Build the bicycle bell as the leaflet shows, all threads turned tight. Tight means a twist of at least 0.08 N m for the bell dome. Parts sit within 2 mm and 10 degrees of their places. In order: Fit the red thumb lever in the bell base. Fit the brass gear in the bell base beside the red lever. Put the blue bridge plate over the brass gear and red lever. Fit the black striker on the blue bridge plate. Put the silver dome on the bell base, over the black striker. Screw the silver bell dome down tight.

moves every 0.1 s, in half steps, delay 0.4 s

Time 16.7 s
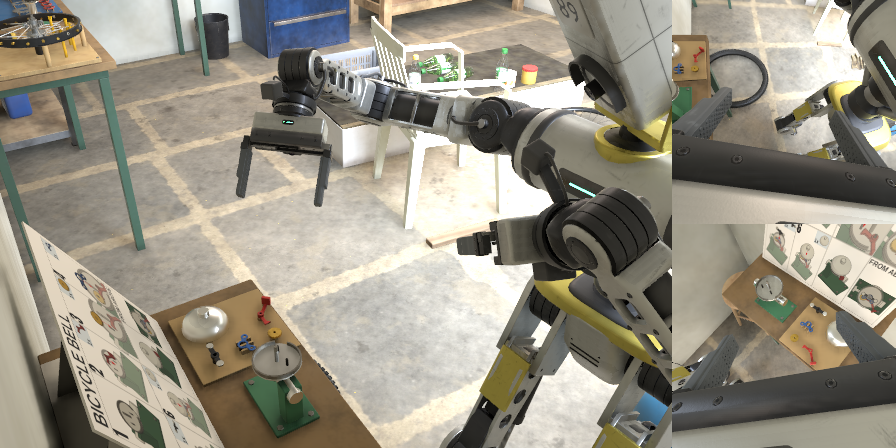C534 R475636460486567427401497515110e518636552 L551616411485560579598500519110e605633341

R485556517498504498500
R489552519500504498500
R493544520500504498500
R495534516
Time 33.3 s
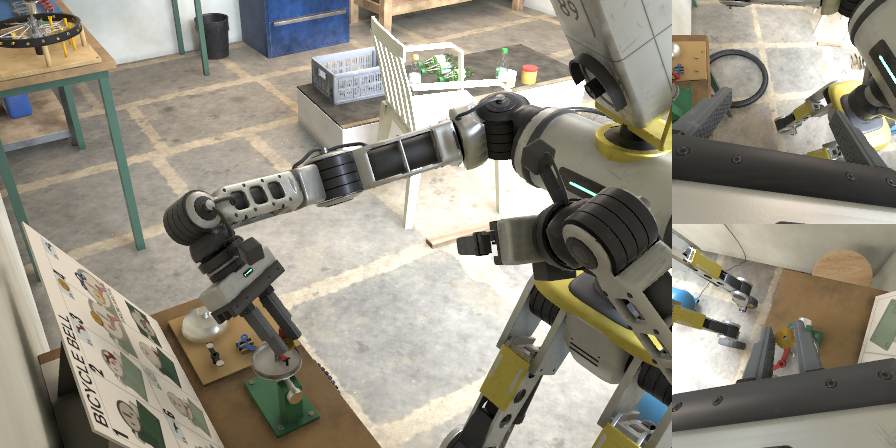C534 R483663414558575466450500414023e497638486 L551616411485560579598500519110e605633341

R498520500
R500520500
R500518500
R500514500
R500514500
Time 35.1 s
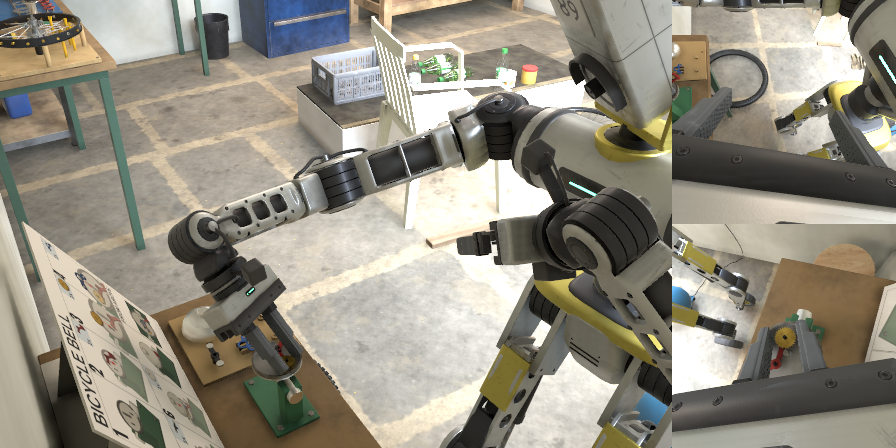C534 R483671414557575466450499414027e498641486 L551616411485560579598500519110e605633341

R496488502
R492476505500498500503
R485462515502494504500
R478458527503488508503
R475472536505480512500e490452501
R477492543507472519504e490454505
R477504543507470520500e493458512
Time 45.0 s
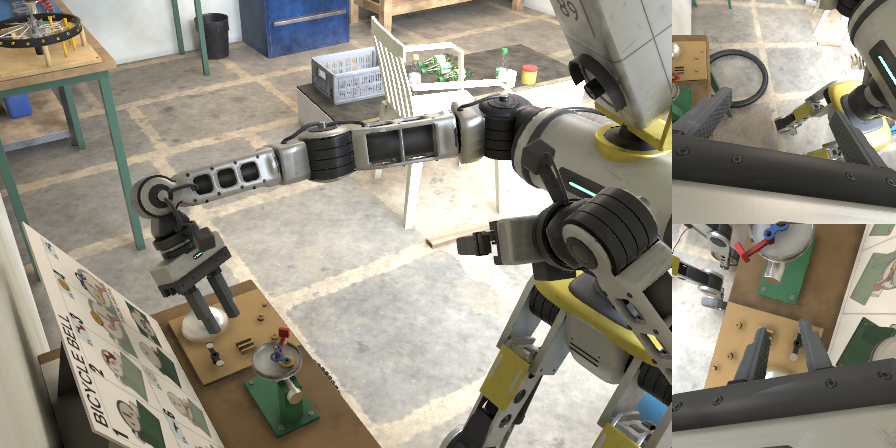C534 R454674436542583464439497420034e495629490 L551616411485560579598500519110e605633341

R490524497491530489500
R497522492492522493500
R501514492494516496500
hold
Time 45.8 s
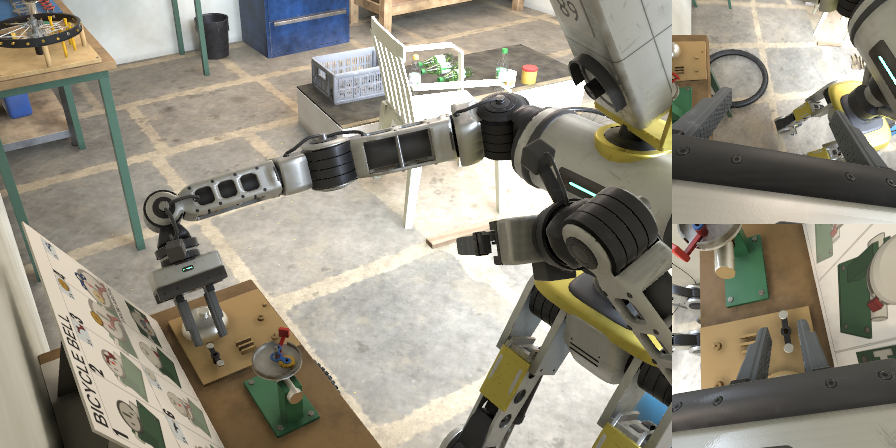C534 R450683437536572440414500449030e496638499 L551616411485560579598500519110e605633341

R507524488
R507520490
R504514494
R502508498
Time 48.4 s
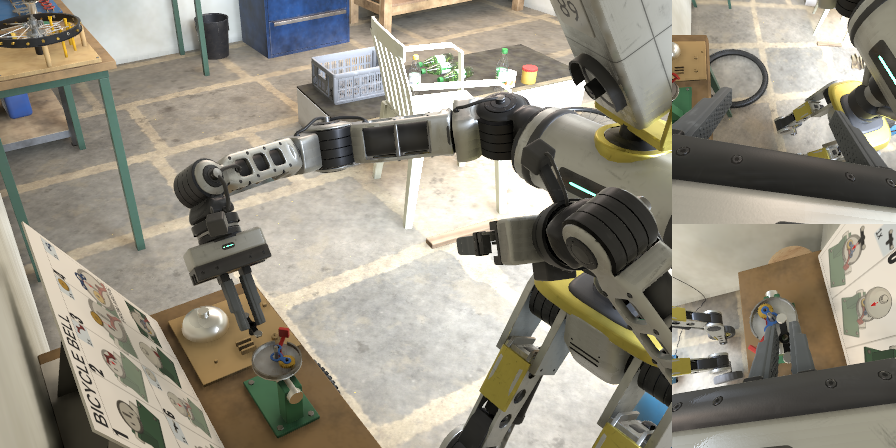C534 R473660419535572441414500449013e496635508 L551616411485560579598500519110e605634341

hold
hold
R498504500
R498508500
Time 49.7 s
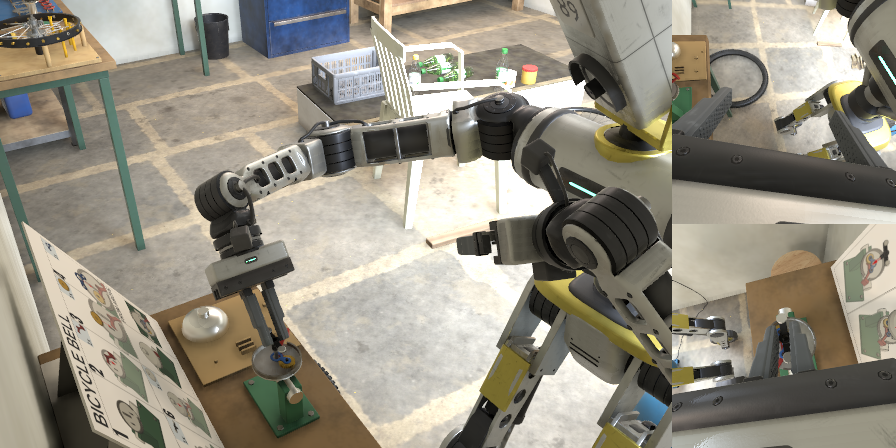C534 R478663415535572440414500449013e496636509 L551616411485560579598500519110e605633341

R500524500
R500518500
R500510500
hold
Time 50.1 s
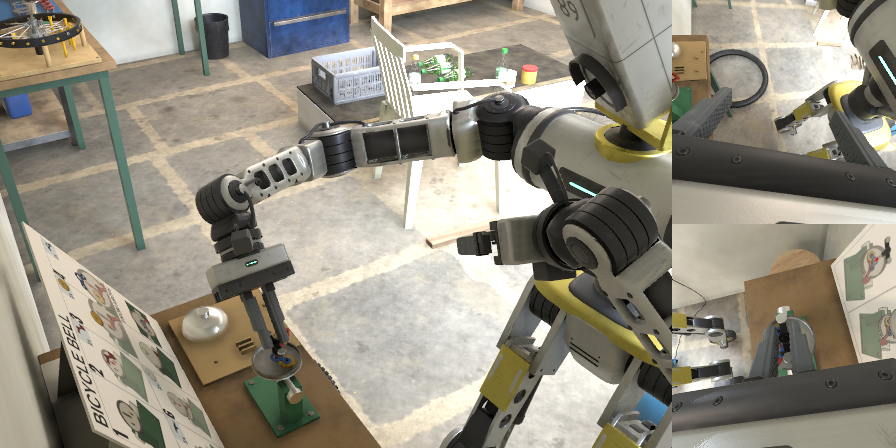C534 R478666415535572440414500449014e496638509 L551616411485560579598500519110e605633341

hold
R500500500500500500511
hold
hold
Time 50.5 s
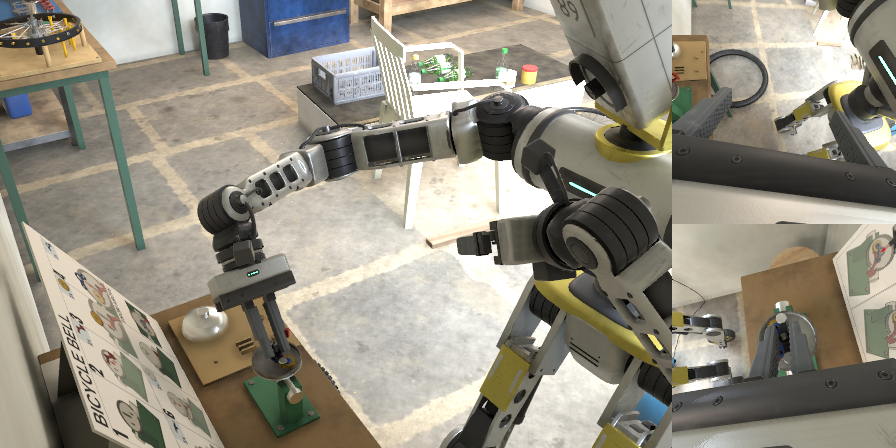C534 R478669415535572440414500449013e497639509 L551616411485560579598500519110e605633341

R500500500
hold
hold
R498490502
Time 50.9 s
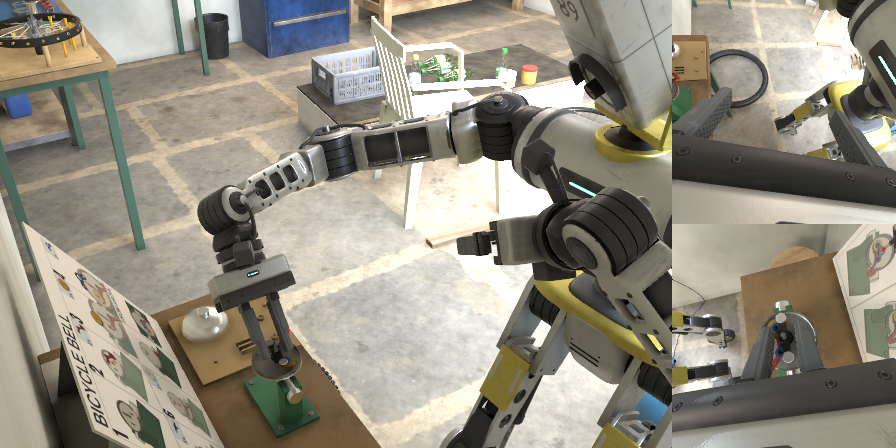C534 R478669415535572440414500449024e497639509 L551616411485560579598500519110e605633341

R495480508
R487476519504492504500
R480478529508484507503
R476492532509476511500
R473504536511472513500
R473510536513470513500
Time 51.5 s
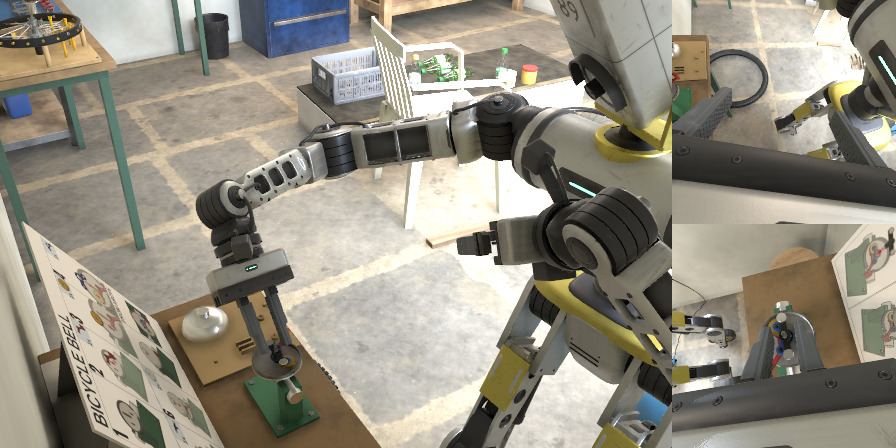C534 R477665417536573442415499447024e496637509 L551616411485560579598500519110e605633341

R471512536513470513500
R471512536513470515500
R471512538511470515504
R471512538511470515500
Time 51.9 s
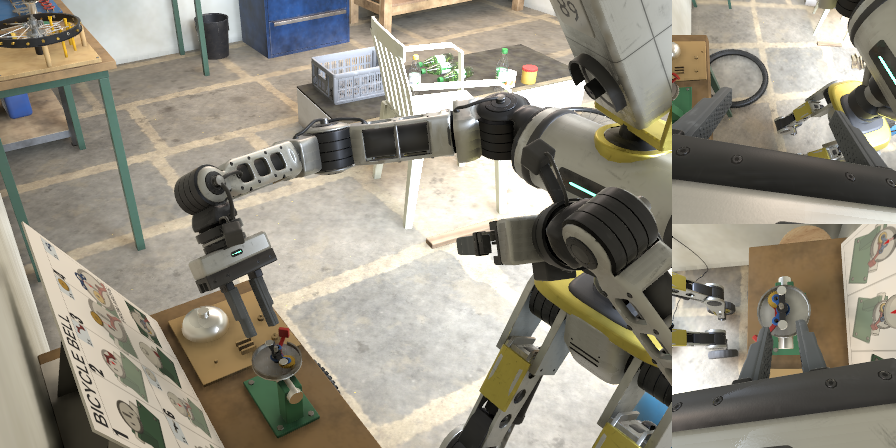C534 R470665426540582458430497429027e495633504 L551616411485560579598500519110e605633341

R469510538511470515500
R469510536509470517500
R467512536509470517500
R467512536507470519500
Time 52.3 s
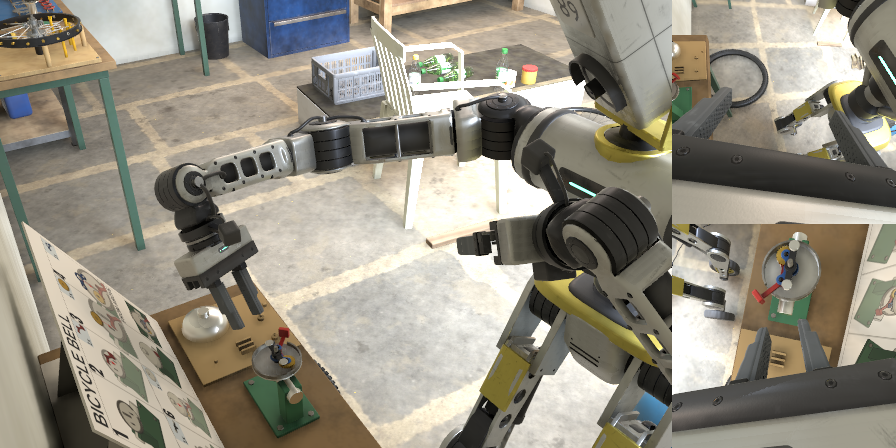C534 R464668434538588472446497416031e494629499 L551616411485560579598500519110e605633341

R468512534505470518503
R467512536505470518500
R468510534505470518500
R468510534505470518500
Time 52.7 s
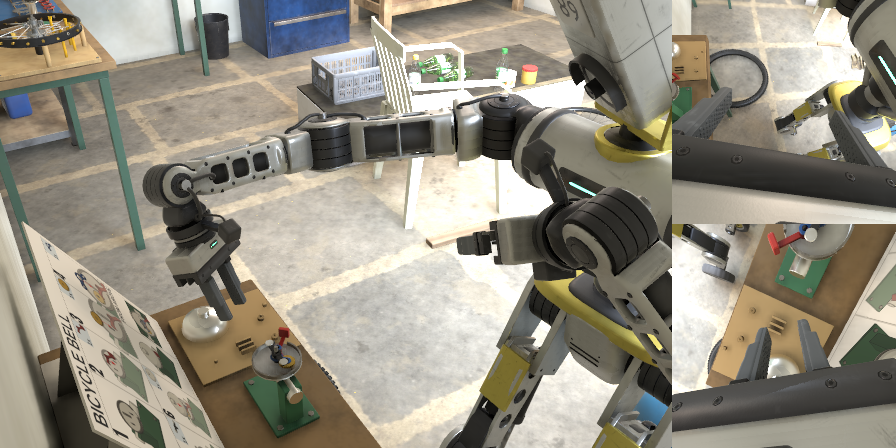C534 R457670441531594486468497405031e494627496 L551616411485560579598500519110e605633341

R468512532503470518500
R468514532503470518500
R470516528503470518500
R476520522501472518500
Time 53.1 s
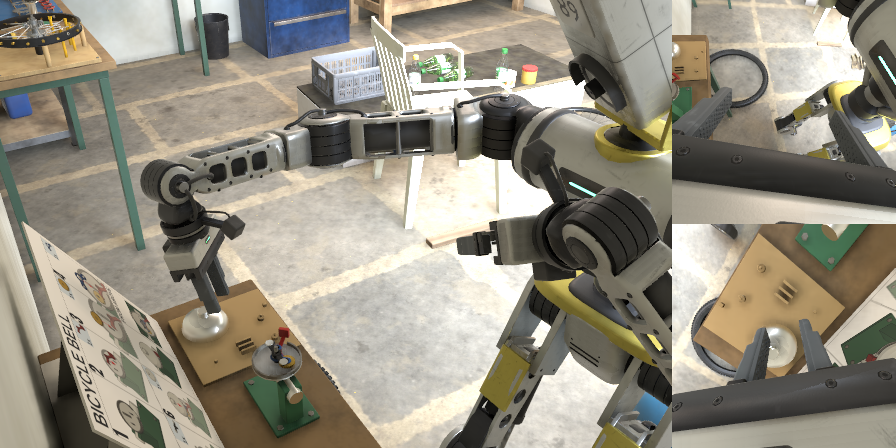C534 R450673449520598496491498400034e494625498 L551616411485560579598500519110e605633341

R483524515499474516500
R489520509499480512500
R496516502499486508500
hold
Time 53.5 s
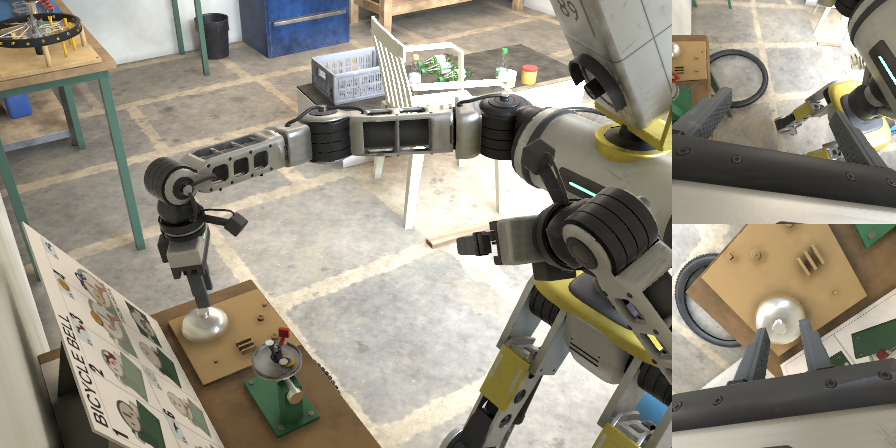C534 R444676455507600500514499401034e494626503 L551616411485560579598500519110e605633341

hold
R500500500
hold
hold
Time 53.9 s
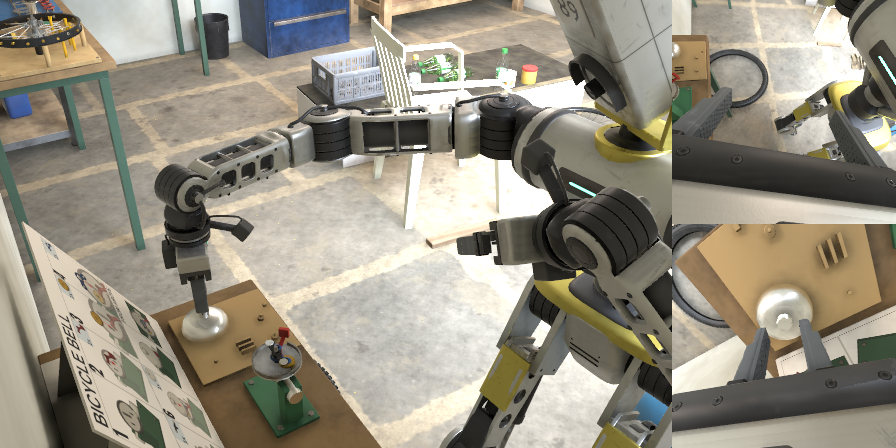C534 R442680456500600500525500403034e494628506 L551616411485560579598500519110e605633341

R500500500500508500500
R500502498500516500500
R500512498500518500500
R500522500500516500500
R500526500500510500500
R500524500
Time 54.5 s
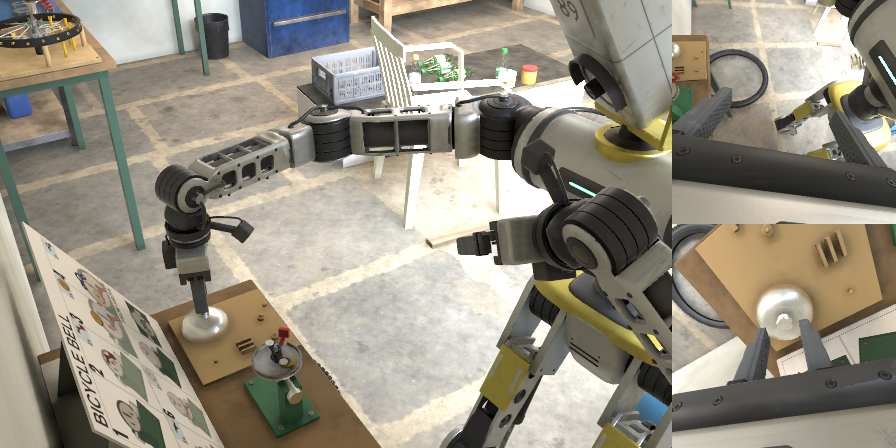C534 R442680456500600500519500402034e494628506 L551616411485560579598500519110e605633341

R500516500
R500510500
hold
hold
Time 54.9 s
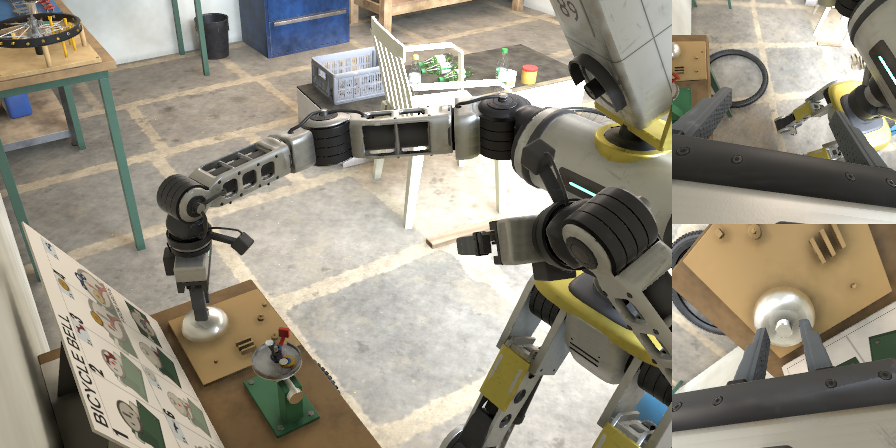C534 R442685456500600500511500401034e495630506 L551616411485560579598500519110e605633341

R500500500500500500481
hold
hold
hold
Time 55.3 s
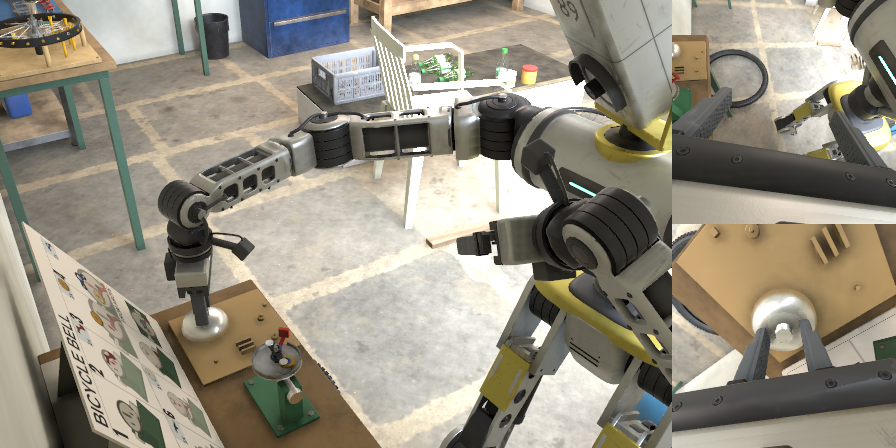C534 R442686456500600500511500401034e495630506 L551616411485560579598500519110e605633341

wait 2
R500488500
R502472498500498500500
R511454485500490500500
R524444470500482500500
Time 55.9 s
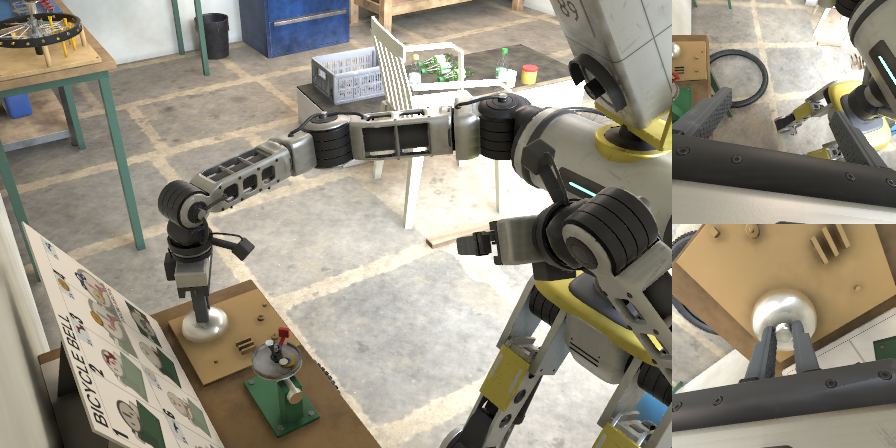C534 R442686456500600500511500401019e495630506 L551616411485560579598500519110e605633341

R535446454500472500500
R542454445500464500500
R546458441500462500500
R548460439500462500500
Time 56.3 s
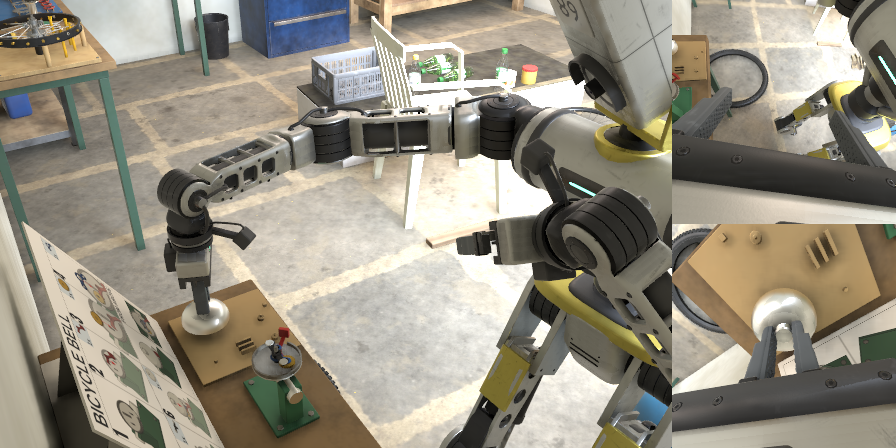C534 R445678453500600500518500402019e494627505 L551616411485560579598500519110e605633341

R548460441498464500500
R546460441498464500500
R544462443500464500500
R539466451502468500500
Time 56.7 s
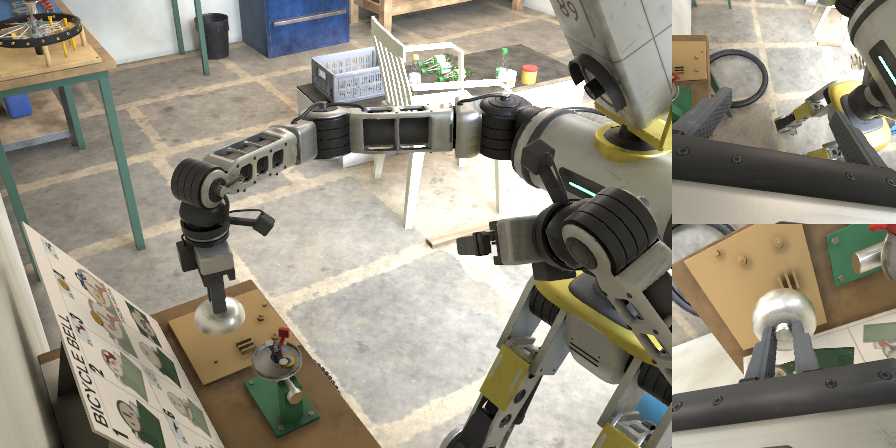C534 R455668440500600500545500411019e494623500 L551616411485560579598500519110e605633341

R529476464500478500500
R517486479500486498500
R509494491
R502498496500498500500
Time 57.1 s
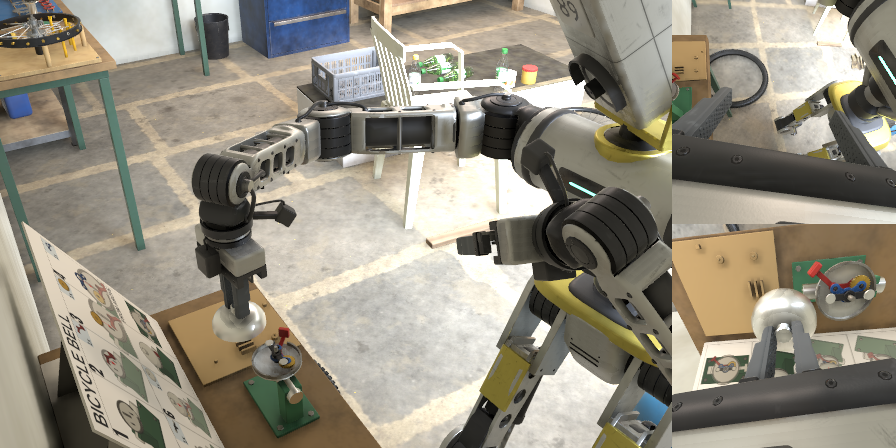C534 R465659427499600500569501427019e494620492 L551616411485560579598500519110e605633341

hold
hold
R513500489
R528500476
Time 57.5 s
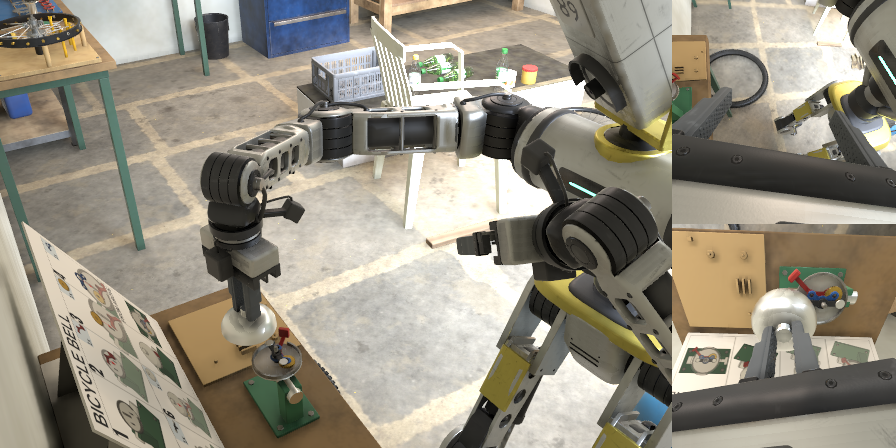C534 R467658425500600500572500431019e494619490 L551616411485560579598500519110e605633341

R540502467
R542504467e503494482
R532510474e503498488
R517514485
R508518495
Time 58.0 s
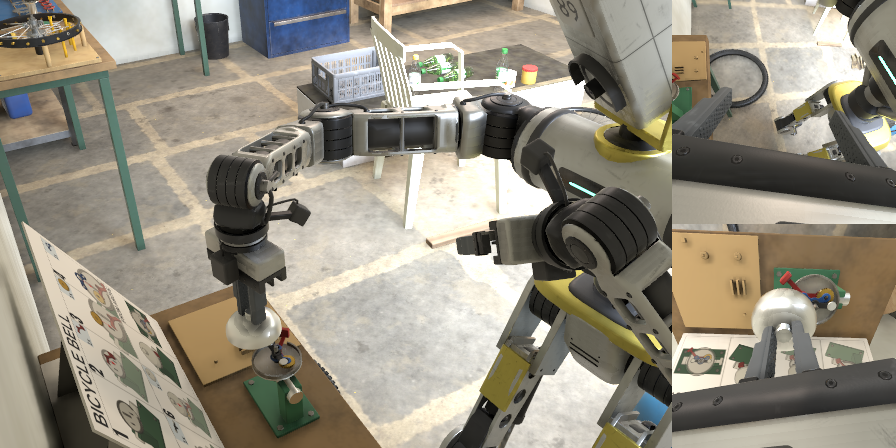C534 R471658421500600500572500431019e495619487 L551616411485560579598500519110e605633341

R502516498
R500514500
R500512500
R500508500
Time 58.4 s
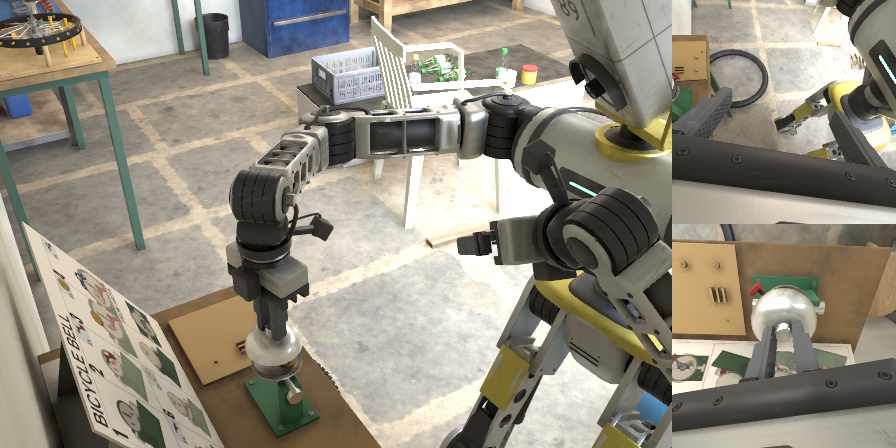C534 R477660417500600500572500430019e495620485 L551616411485560579598500519110e605633341

R498504500
R498502500
hold
hold
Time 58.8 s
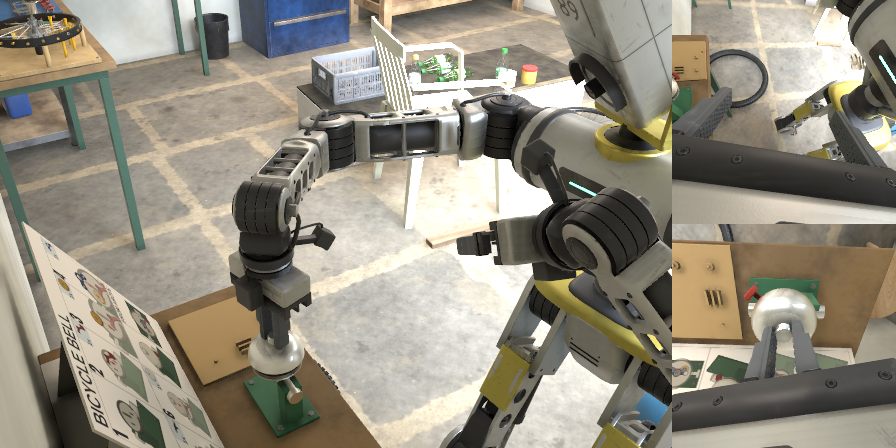C534 R477663417500600500572500430019e495621485 L551616411485560579598500519110e605633341

R500502500498544500500
R500502500498588500500
R500502500500600500500
R500502500500600500500
R500502500500602500500
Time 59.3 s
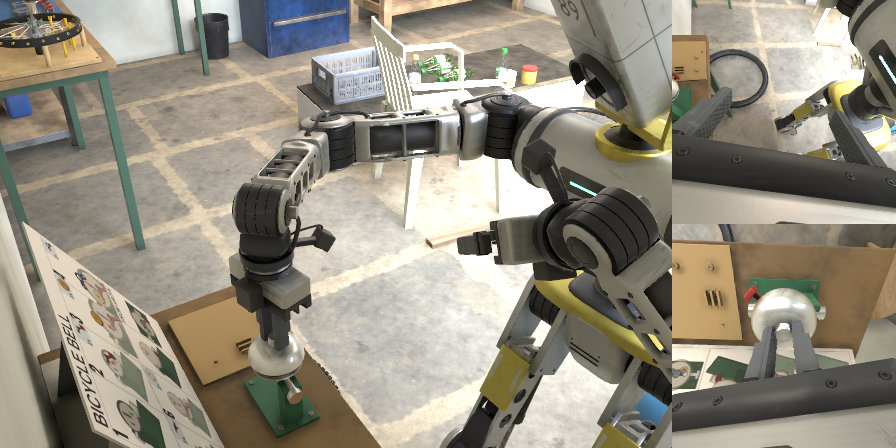C534 R477664417500600500569500427019e495621486 L552616411485560579598500519110e605633341

R500502500500602500500
R500502500500602500500
R500502500500602500500
R500502500500602500500
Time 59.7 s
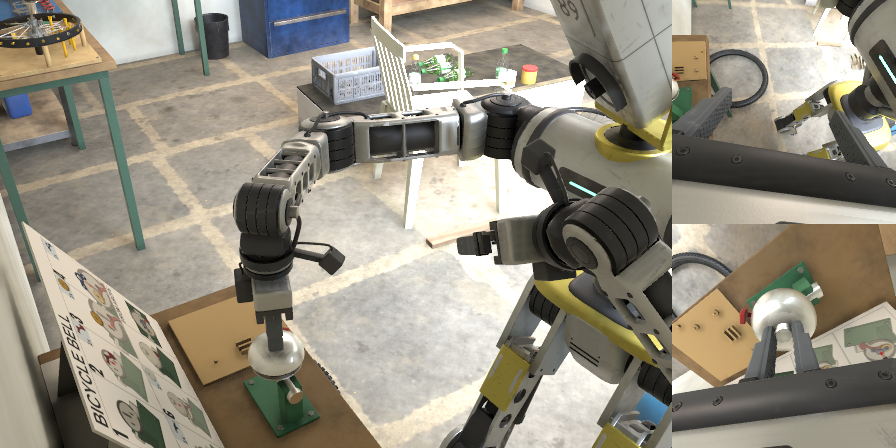C534 R477664417500600500499500400019e495622486 L551616411485560579598500519110e605633341

R500502500500602500500
R498502500498602500500
R498502500498602500500
R498502500500602500500
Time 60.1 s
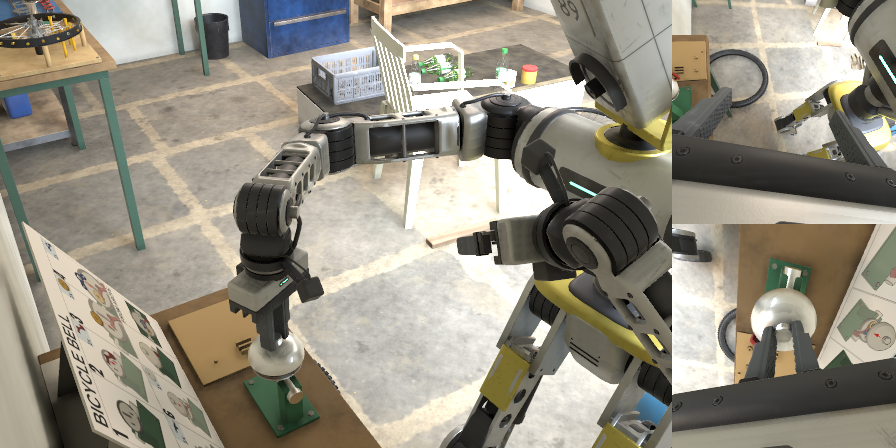C534 R477664417500600500423500437019e495622485 L551616411485560579598500519110e605633341

R498502500500602500500
R498502500500602500500
R498502500500602500500
R498502500500602500500
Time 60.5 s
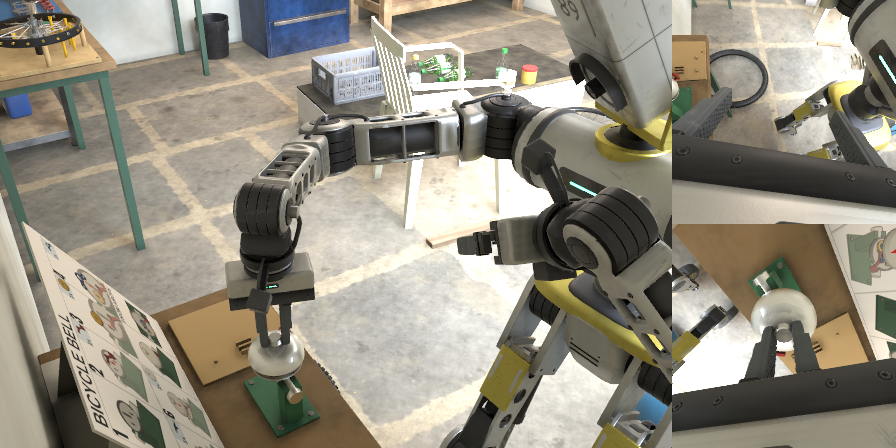C534 R477664417500600500400500500019e495623485 L552616411485560579598500519110e605633341

R498502500500602500500
R498500500500602500500
R498500500500604500500
R498500500498604500500
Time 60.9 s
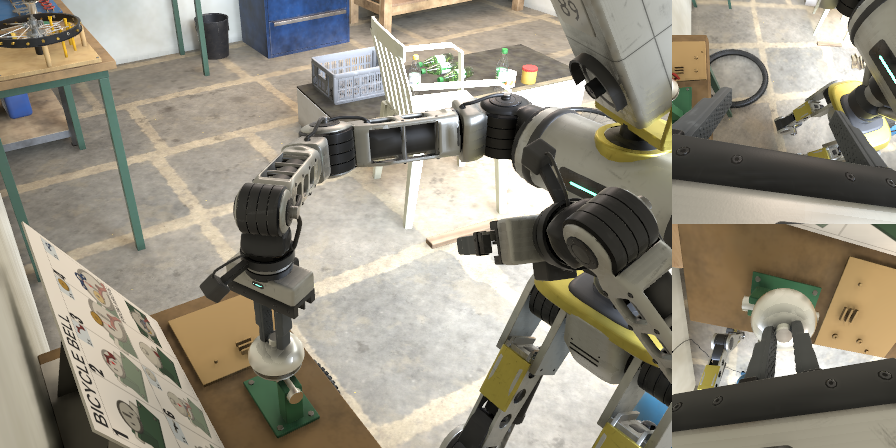C534 R477664417500600500428500570019e495624485 L552616411485560579598500519110e605633341

R498500500498602500500
R498500500500602500500
R498500500500602500500e500496502
R498500500500602500500e500490504
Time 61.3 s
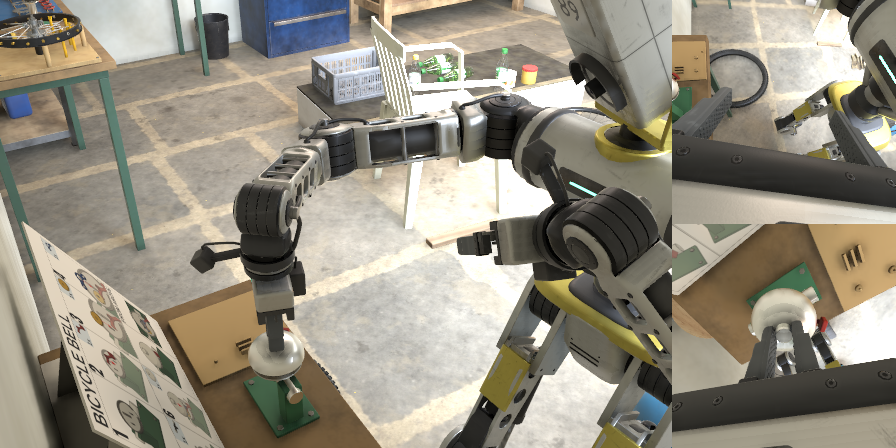C534 R477664417500600500499500600019e495625485 L551616411485560579598500519110e605633341

R498500500500602500500
R498500500500602500500
R498500500500594500500
R498500500500558500500
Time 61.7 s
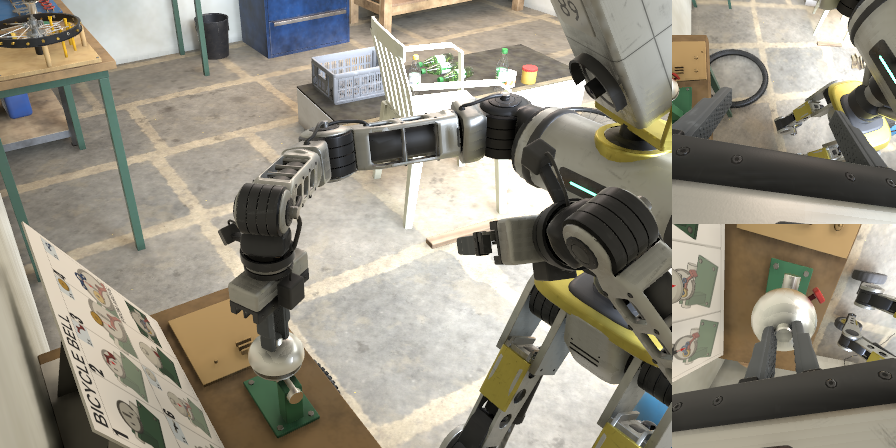C534 R477664417500600500569500572019e495624485 L551616411485560579598500519110e605633341

R498500500500522500500
hold
hold
R498500500500498500510
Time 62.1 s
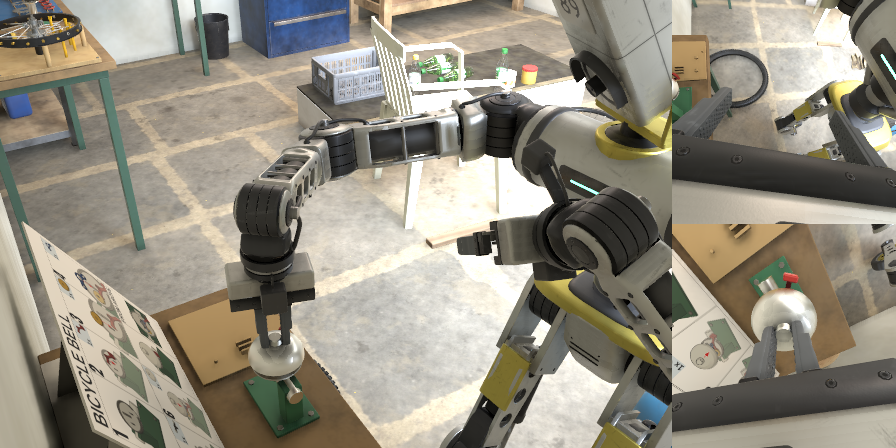C534 R477664417500600500600500510019e495625485 L551616411485560579598500519110e605633341

R498500500500498500508
hold
hold
hold
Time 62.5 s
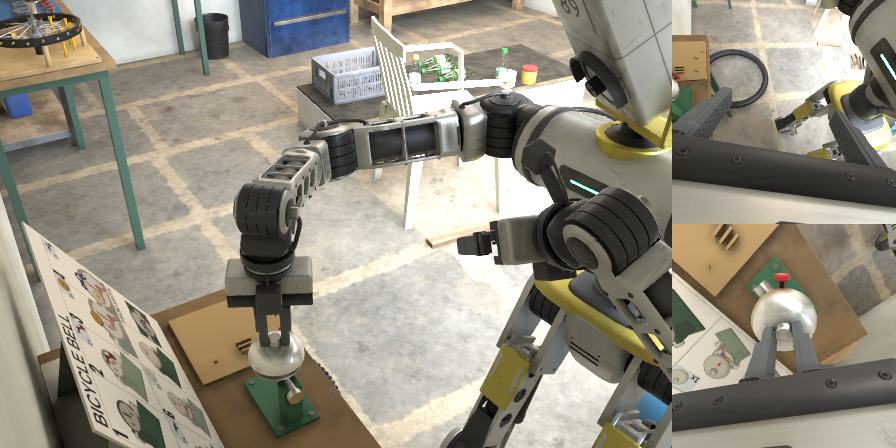C534 R477664417500600500600500505019e495625485 L551616411485560579598500519110e605633341

hold
R500500500500456500500
R500498500500412500500
R500498500500398500500
R500500500500398500500
